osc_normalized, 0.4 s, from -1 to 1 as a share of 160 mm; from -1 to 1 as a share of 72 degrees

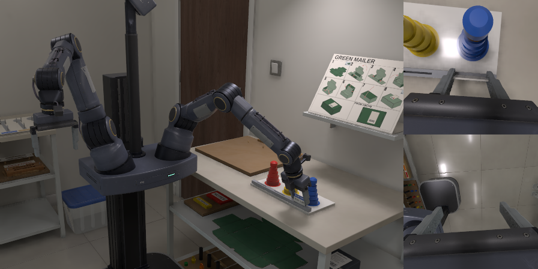R 282 -429 326, 0 0 -100, 0 -100 0, 110. L 592 401 47, 0 38 -93, 100 -2 0, 59. Base. Camera 1526 -768 754, -77 56 -30, 59 81 1

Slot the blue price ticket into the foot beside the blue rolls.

[0.000, 0.000, 0.000, 0.000, 0.000, 0.000, -1.00, -0.002, -0.002, -0.016, 0.000, 0.000, 0.007, -0.27, 0.000, 0.000, 0.000]
